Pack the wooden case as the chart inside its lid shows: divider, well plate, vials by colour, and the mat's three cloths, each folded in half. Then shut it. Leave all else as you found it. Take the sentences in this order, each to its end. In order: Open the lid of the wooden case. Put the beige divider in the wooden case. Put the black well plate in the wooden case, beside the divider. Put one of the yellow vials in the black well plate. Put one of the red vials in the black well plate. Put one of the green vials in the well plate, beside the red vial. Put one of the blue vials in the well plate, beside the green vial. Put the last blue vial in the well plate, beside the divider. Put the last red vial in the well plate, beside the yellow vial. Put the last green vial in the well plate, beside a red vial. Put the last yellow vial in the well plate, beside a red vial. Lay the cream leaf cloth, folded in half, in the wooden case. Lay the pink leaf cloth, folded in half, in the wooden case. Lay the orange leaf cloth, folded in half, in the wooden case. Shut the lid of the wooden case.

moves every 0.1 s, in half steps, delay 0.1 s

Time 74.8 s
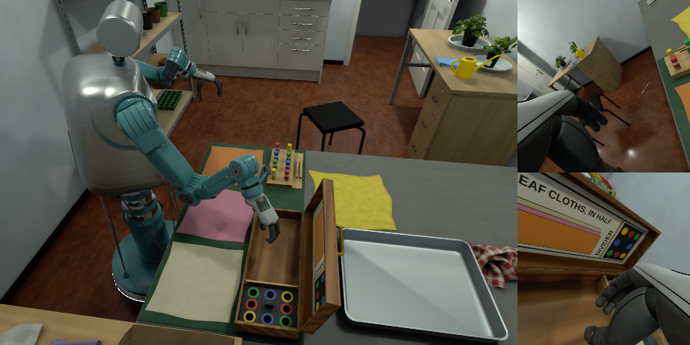C541 R513701415500600500558500418029t516525624i521569625m504569626e448698457 L450676587508600504409509458070t515496625i521411626m504411625e385671621

R508498592502464502500
R509498594502464502500
R509498594502464500500
R509498596500464500500e485506506
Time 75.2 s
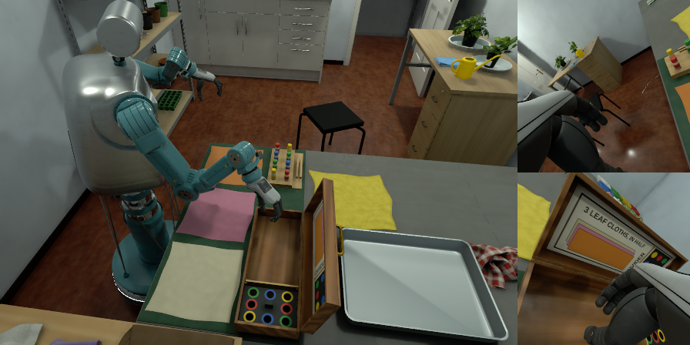C541 R515700435499600500577500436029t516525624i521569625m504569626e444699463 L450676587508600504409509458070t515496625i521411626m504411625e385671621

R509498596500462500500e487506491
R509500596502464500500e492504501
R509500598502464500500e496500502
R509500600502464500500e503500492
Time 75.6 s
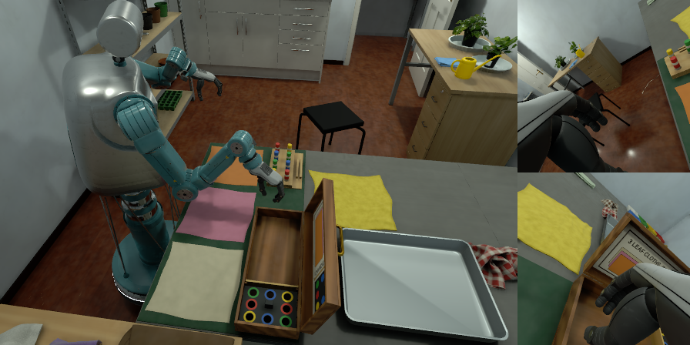C541 R516700456500600500591500459029t516525624i521569625m504569626e441700464 L450675587508600504409509458070t515496625i521411626m504411625e385671621

R509500598502466500500e511498475
R509504598502466500500e522496463
R509506598502466500500e529492458
R509508598502468500500e538488461
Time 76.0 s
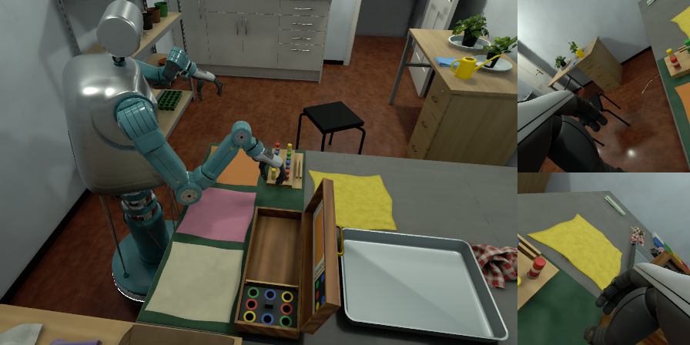C541 R518700477500600499599500484029t516525624i521569625m504569626e443699460 L450676587508600504409509458070t515496625i521411626m504411625e385671621

R509510598502468500500e541482471
R509518596502470500500e533484492
R510524589502472500500e530484499
R509530565502480500500e518492498
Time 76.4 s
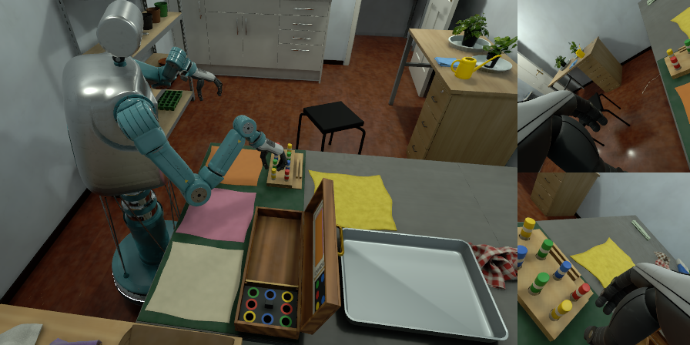C541 R519703498500600499600500506029t516525624i521569625m504569626e451696455 L450675587508600504409509458070t515496625i521411626m504411625e385671621

R506532538502488500500e504498500
R504522516
hold
hold
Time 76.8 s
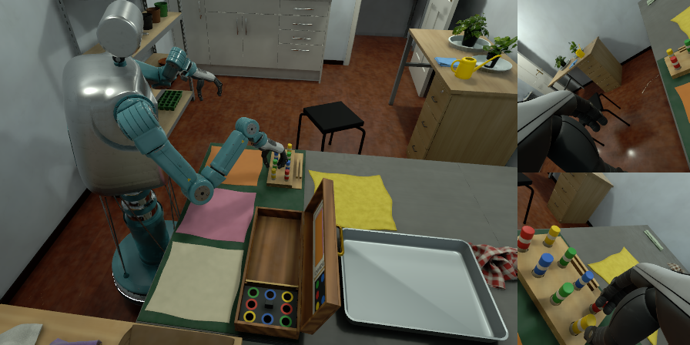C541 R520709505500600500599500514029t516525624i521569625m504569626e452696455 L450675587508600504409509458070t515496625i521411626m504411625e385671621

hold
R500500500
hold
R500510502
R502522502
R500528500
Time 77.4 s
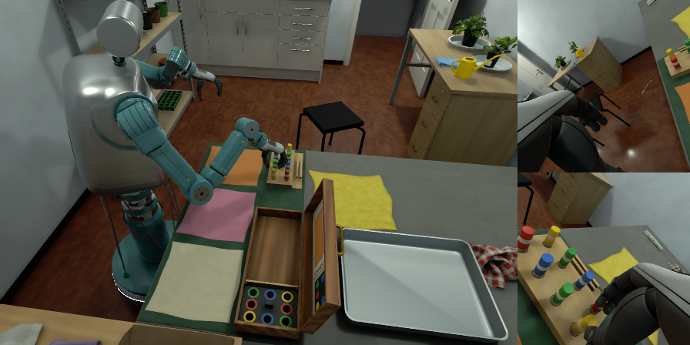C541 R520709505500600500599500514029t516525624i521569625m504569626e452696455 L450675587508600504409509458070t515496625i521411626m504411625e385671621

R500526500
R500520500
R500514500
R500508500
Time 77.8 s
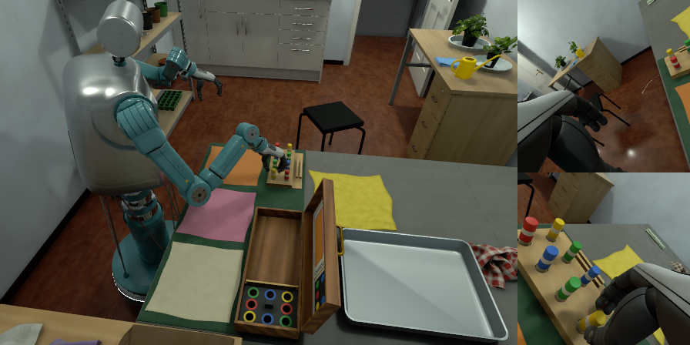C541 R521714505500600500599500514029t516525624i521569625m504569626e450697454 L450675587508600504409509458070t515496625i521411626m504411625e385671621

hold
R500500500
hold
Rt500502501i500499501m500497500
Rt500504501i500497501m500494500
Ri500496500
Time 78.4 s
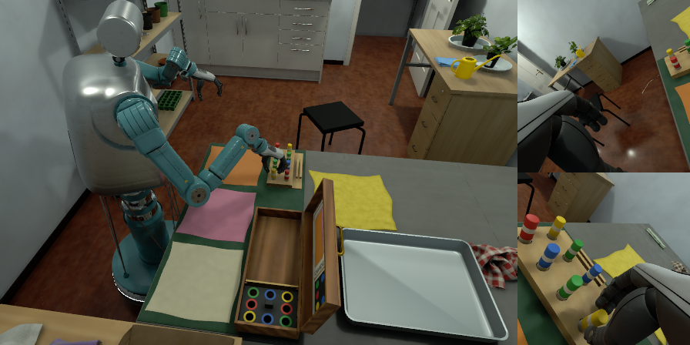C541 R521715505500600500599500514029t516525624i521569625m504569626e449697454 L450675587508600504409509458070t515496625i521411626m504411625e385671621

Rt499506500i500493500m500494500
Rt499506500i500494500m500494500
Rt500506500i500494500m500494500
Ri500493500m500497500
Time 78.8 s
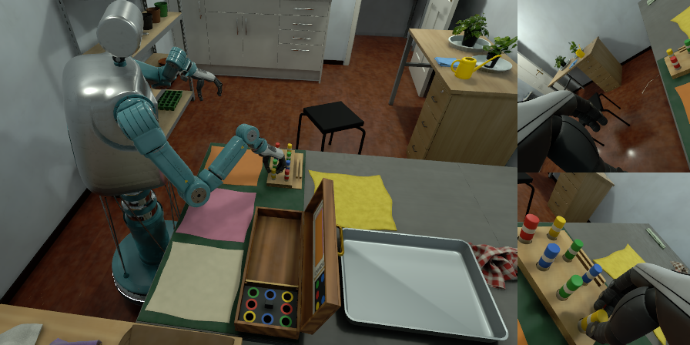C541 R520715505500600500599500514015t515531625i521562626m504561626e449697454 L450675587508600504409509458070t515496625i521411626m504411625e385671621

Rt500501499i500493499m500500499
Rt500507497i500497498m500497498
Rt501513496i499496497m500495498
Rt501514496i499496498
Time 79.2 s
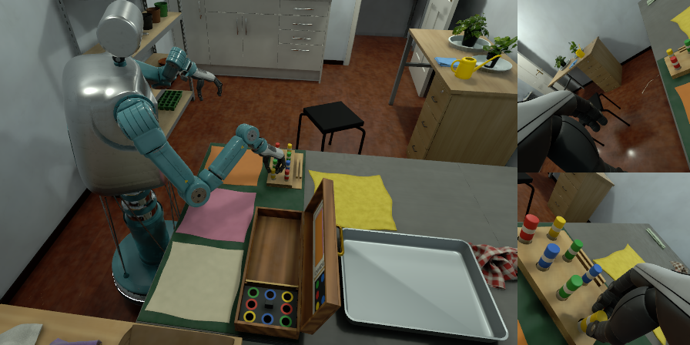C541 R521715505500600500599500514013t515531625i522558626m504559625e449697454 L450676587508600504409509458070t515496625i521411626m504411625e385671621

Rt501512497i499494498
hold
Rt501510497
hold
hold
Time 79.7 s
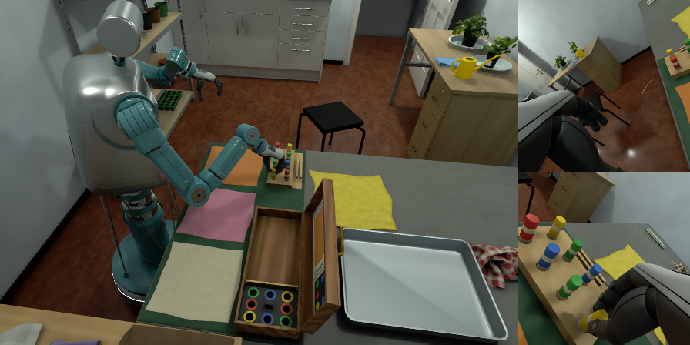C541 R521715505500600500599500514011t515534624i521560625m504560626e449697454 L450675587508600504409509458070t515496625i521411626m504411625e385671621

R500496500
R500492500
R500484500
R500478500
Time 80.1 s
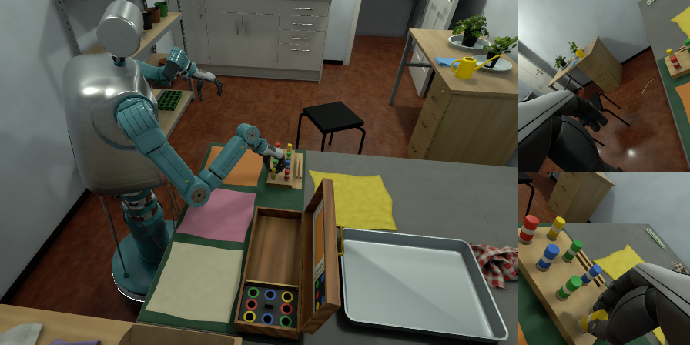C541 R521715505500600500599500514011t515534624i521560625m504559626e450697454 L450675587508600504409509458070t515496625i521411626m504411625e385671621

R500470500
R500464500
R500460500
R500462500
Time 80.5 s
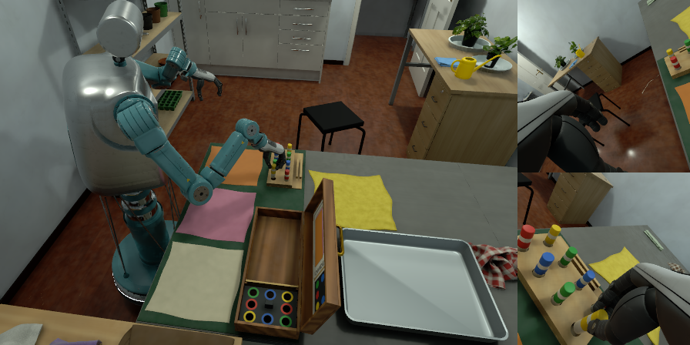C541 R520709505500600500599500514011t515534624i521560625m504559626e452696455 L450675587508600504409509458070t515496625i521411626m504411625e385671621

R500476500
R500492500
hold
hold
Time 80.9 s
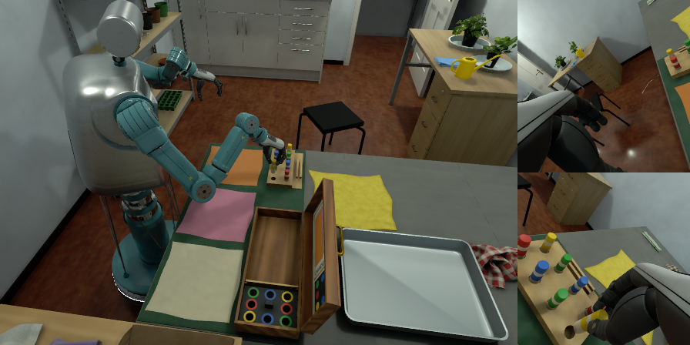C541 R520704505500600500599500514011t515534624i521560625m504559626e454695457 L450676587508600504409509458070t515496625i521411626m504411625e385671621

R498488478
R493478453
R490474427
R486476411500500502500
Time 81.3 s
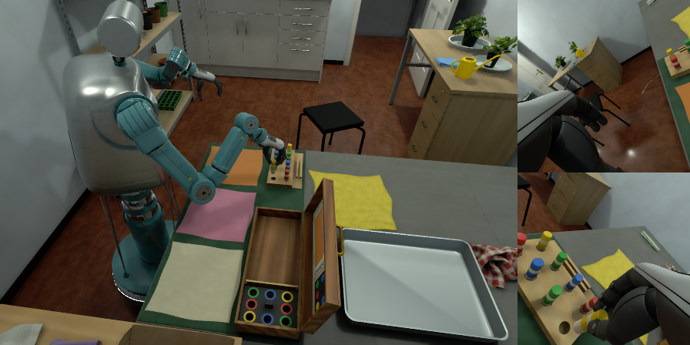C541 R520701500500600500599500514011t515534624i521560625m504559626e454695454 L450676587508600504409509458070t515496625i521411626m504411625e385671621

R485484401t500510497
R484494399t500511497i500492498m501494498
R484500399t500513496i500491497
R486502399t500514496i499491497m501494497
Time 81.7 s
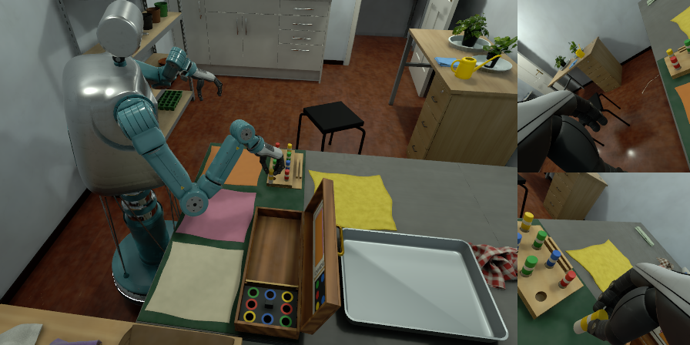C541 R517698480500600501599500514011t515534624i521559625m504559626e450695441 L450676587508600504409509459070t515496625i521411626m504411625e385671621

R486500399
R484500399
R484500399
R484500399
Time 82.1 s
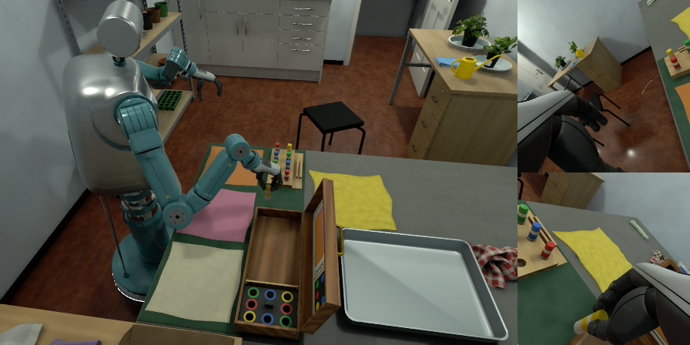C541 R514698459500600501599500514011t515533625i521559625m504559626e441695427 L450676587508600504409509458070t515496625i521411626m504411625e385671621

R486500399
R486502399
R486500399
R484500399
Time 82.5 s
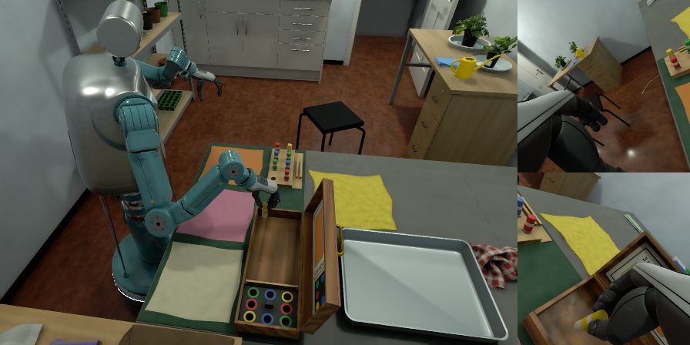C541 R511698437500600501599500514011t515533625i521559625m504559626e432693418 L450676587508600504409509458070t515496625i521411626m504411625e385671621

R484500399
R484500399
R486500399
R486500399
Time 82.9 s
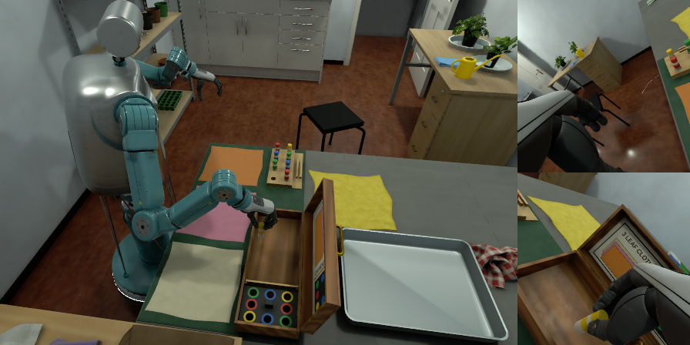C541 R508698416499600501599500514011t515533625i521559625m504559626e426690412 L450676587508600504409509459070t515496625i521411626m504411625e385671621

R486500399
R486500399
R486500399
R484502399498502500500
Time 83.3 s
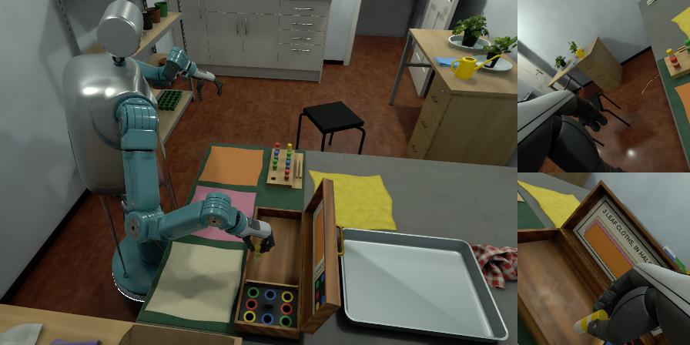C541 R505698394500600501599500514011t515533625i521559625m504559626e423685406 L450675587508600504409509458070t515496625i521411626m504411625e385671621

R484502399496502498500
R484504399493500495500
R485512401491500491500
R486522409491500489500
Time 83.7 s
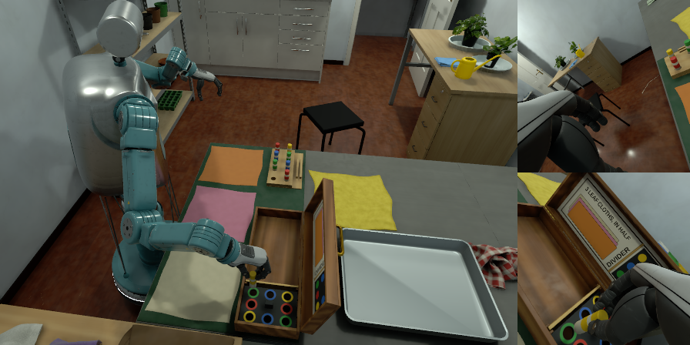C541 R502698372501600499599499514011t515533625i521559625m504559626e423680400 L450675587508600504409509459070t515496625i521411626m504411625e385671621

R489532435491500491500
R496534464
R498522486498502500500t502515495
R500508496t502511497i500494498m500495498
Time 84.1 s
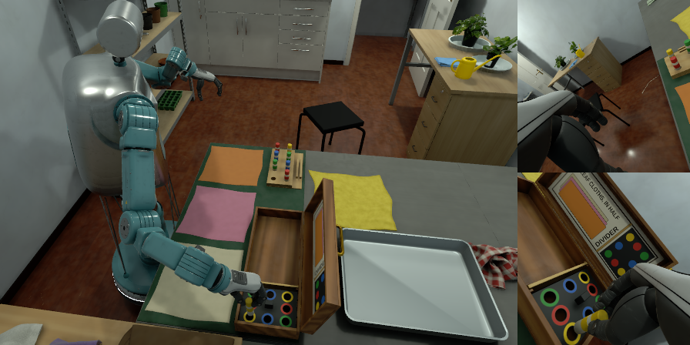C541 R500704358507600494599493514011t514533625i521559625m504559626e423679399 L450675587508600504409509458070t515496625i521411626m504411625e385671621

hold
hold
R502500498507500507500t501511497
R504502498512498513500
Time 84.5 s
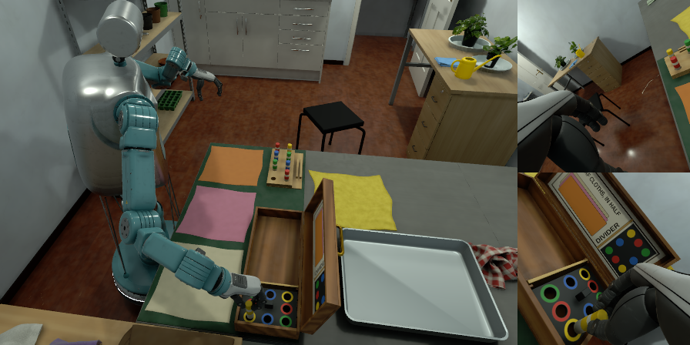C541 R500705357507600494599494514011t515533625i522559625m504559626e423679399 L450675587508600504409509458070t515496625i521411626m504411625e385671621

R504502498509498511500
R502504500
R500504500
hold
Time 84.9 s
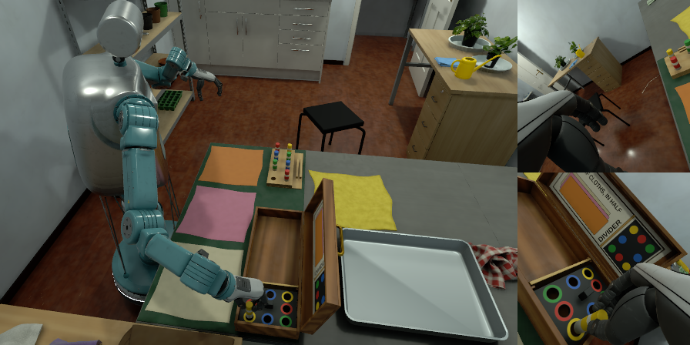C541 R500706357500600500599500515011t515533625i522559625m504559626e426675397 L450675587508600504409509458070t515496625i521411626m504411625e385671621

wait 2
R500500500
R500502500500502500500
R500504500
R500506500
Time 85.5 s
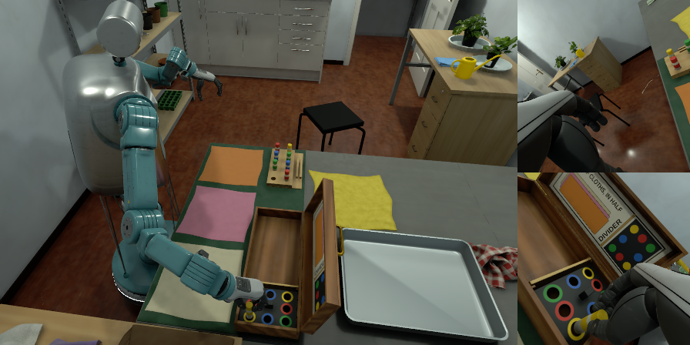C541 R500706357500600500599500514011t515533625i522559625m504559626e426676397 L450675587508600504409509458070t515496625i521411626m504411625e385671621

R500506500
R500506500
R500508500
R500508500
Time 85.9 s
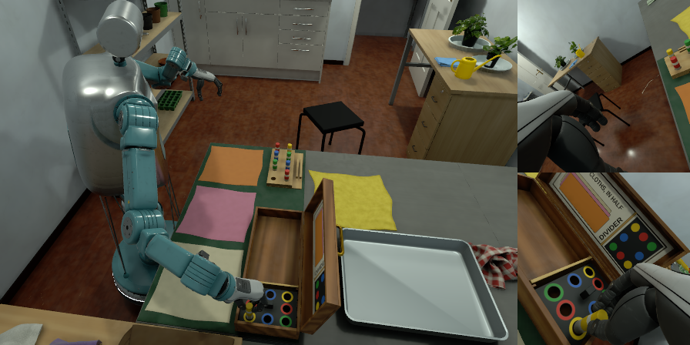C541 R500708357500600500599500514011t515533625i522559625m504559626e426676397 L450675587508600504409509458070t515496625i521411626m504411625e385671621

R500510500
R500510500
R500512500
R500512500
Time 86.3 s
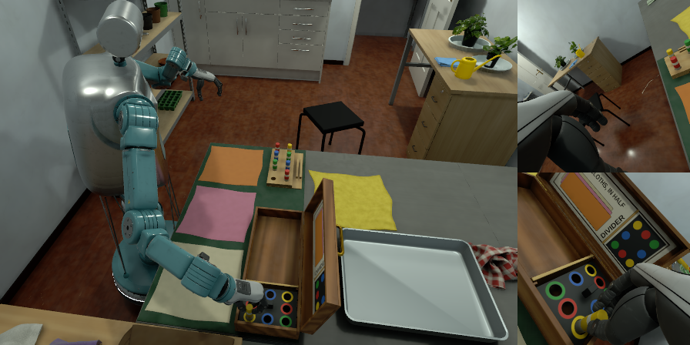C541 R500710357500600500599500513011t515533625i522559625m504559626e426676397 L450675587508600504409509458070t515496625i521411626m504411625e385671621

R500512500
R500512500
R500512500
R500510500
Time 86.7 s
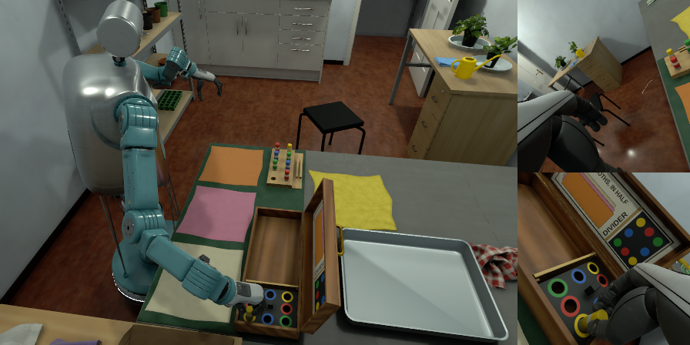C541 R500712357500600500599500514011t515533625i522559625m504559626e426677398 L450675587508600504409509458070t515496625i521411626m504411625e385671621

R500508500
R500508500
R500508500
R500506500
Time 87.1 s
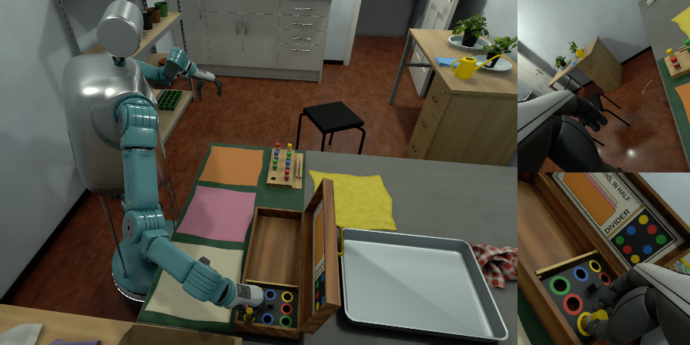C541 R500714357500600500599500514011t515533625i522559625m504559626e426678398 L450675587508600504409509458070t515496625i521411626m504411625e385671621

R500500500t500512496i499493497
Rt500513496i499492497
hold
hold
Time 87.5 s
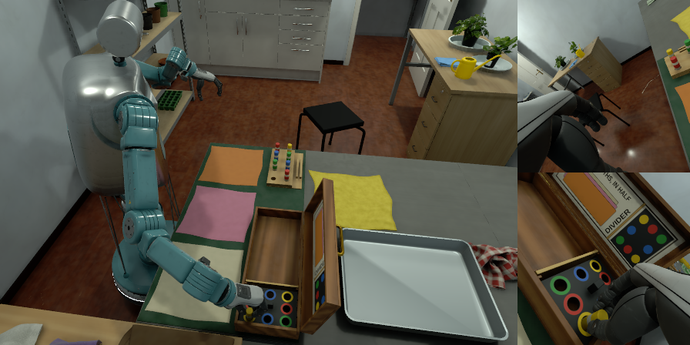C541 R500714357500600500599500514011t515533625i521559625m504559625e426678398 L450676587508600504409509458070t515496625i521411626m504411625e385671621

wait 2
Rt501512497i499493498
Rt500505499i500497499m500498499
Rt500499500i500500499m500501500
Ri500501500
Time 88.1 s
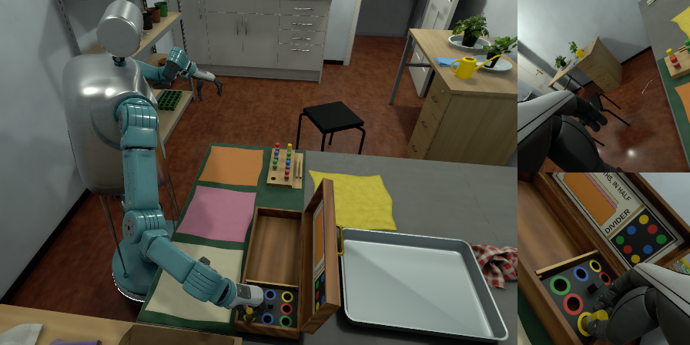C541 R500714357500600500599500514012t515533625i521559625m504560626e426678398 L450675587508600504409509458070t515496625i521411626m504411625e385671621

Rt500499500i500502500m500502500
Rt500498500i500502500m500502500
Rt500496500i500504500m500504500
Rt500493499i500507500m500507499
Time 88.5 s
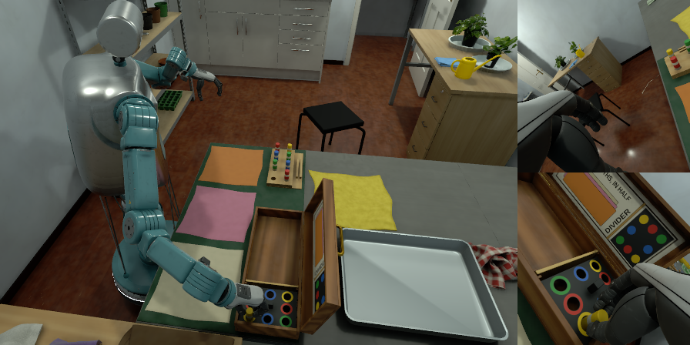C541 R500714357500600500599500514016t515530625i521562625m504562626e426678398 L450675587508600504409509458070t515496625i521411626m504411625e385671621

Rt500495500m500506500
hold
hold
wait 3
R500474500
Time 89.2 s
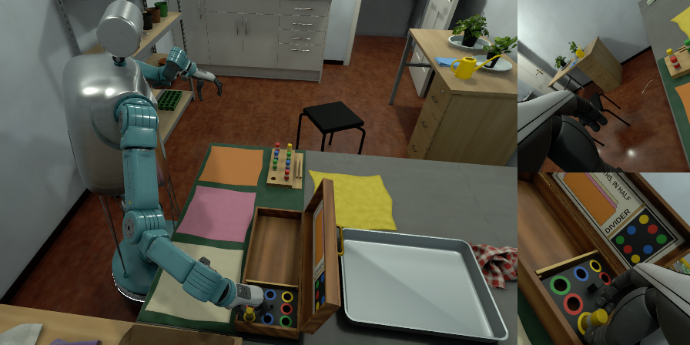C541 R500714357500600500599500514029t514525625i521568625m504568626e426678398 L450675587508600504409509458070t515496625i521411626m504411625e385671621

R501450506
R504446538
R508460574
R513476595
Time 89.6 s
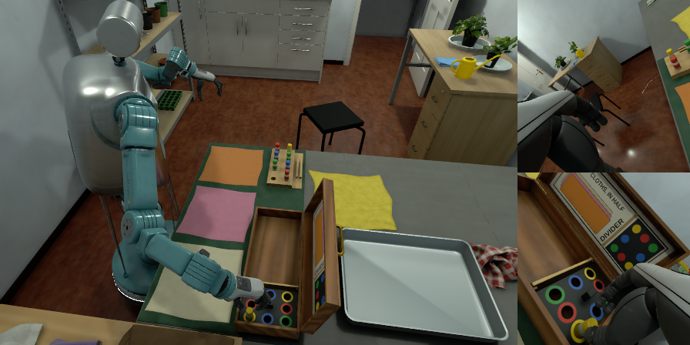C541 R501706360500600500599500514029t514525625i521568625m504568626e425677398 L450675587508600504409509458070t515496625i521411626m504411625e385671621

R516488603
R518496605
R522496602
R525496600
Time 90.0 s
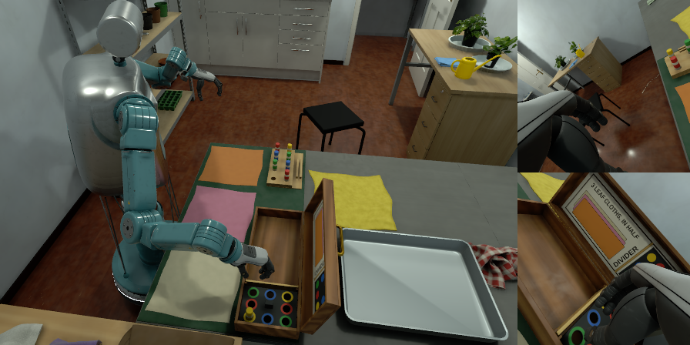C541 R504703381500600499599500513029t514525625i521568625m504568626e422684404 L450675587508600504409509458070t515496625i521411626m504411625e385671621

R529498599
R532498601
R531498599
R531498599502498500500
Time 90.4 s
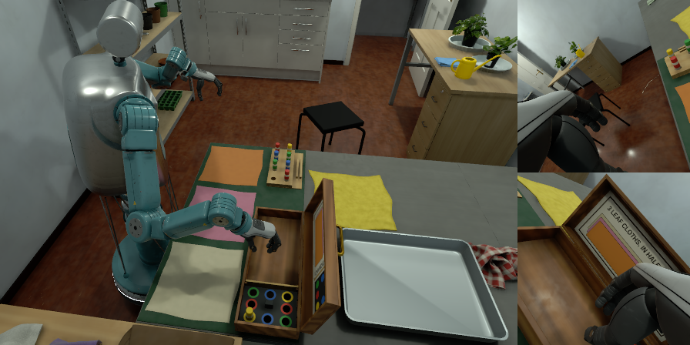C541 R510702403500600499599500513029t514525625i521568625m504568626e424688409 L450675587508600504409509458070t515496625i521411626m504411625e385671621

R533498599
R535498599e542512529
R533498599e546512533
R531498599e546510535
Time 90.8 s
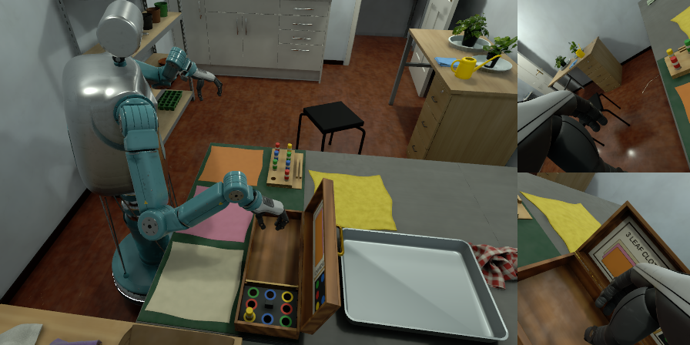C541 R517702424500600500599500514029t514525625i521568625m504568626e432690414 L450675587508600504409509458070t515496625i521411626m504411625e385671621

R531498599
R529500599
R525500600
R526500602
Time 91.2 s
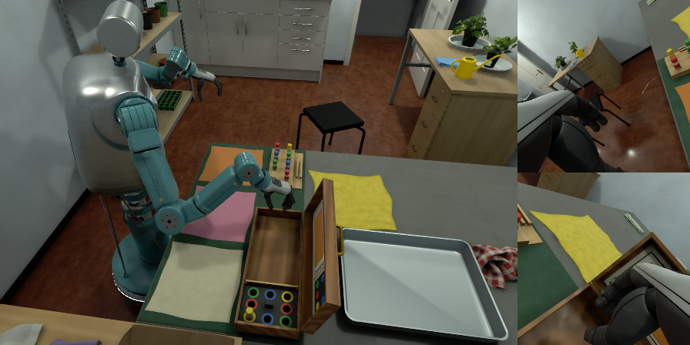C541 R523702445500600500599500514029t514525625i521568625m504568626e442692421 L450675587508600504409509458070t515496625i521411626m504411625e386671621

R524500602
R524500602
R523502600
R522502602
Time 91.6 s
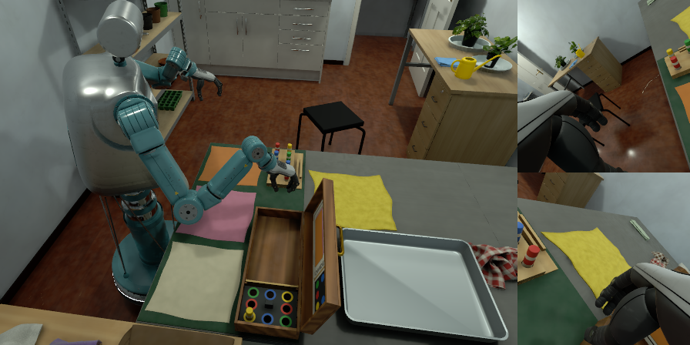C541 R528702467500600500599500514029t514525625i521568625m504568626e451692433 L450675587508600504409509458070t515496625i521411626m504411625e386671621

R520504602
R518506603
R515512599
R512532587
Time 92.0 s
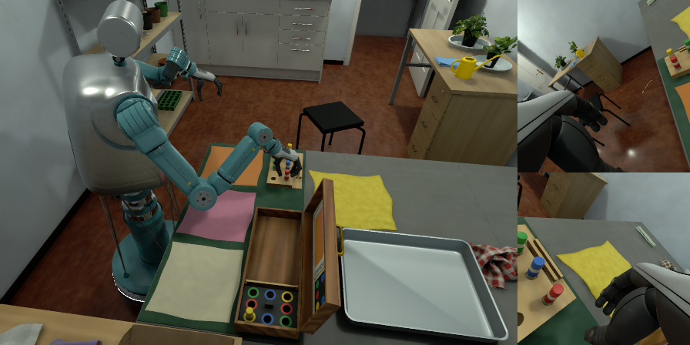C541 R532703488500600500599500514029t514525625i521568625m504568626e459692447 L450675587508600504409509458070t515496625i521411626m504411625e386671621

R508550572
R505556540
R502548514
R500530500
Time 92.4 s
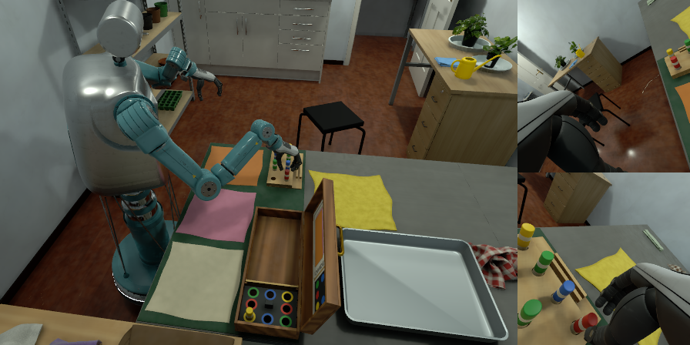C541 R534711503500600500599500514029t515525625i521568625m504568626e459692457 L450676587508600504409509458070t515496625i521411626m504411625e385671621

hold
hold
hold
Rt501508500i500496501m500494500
R500502500
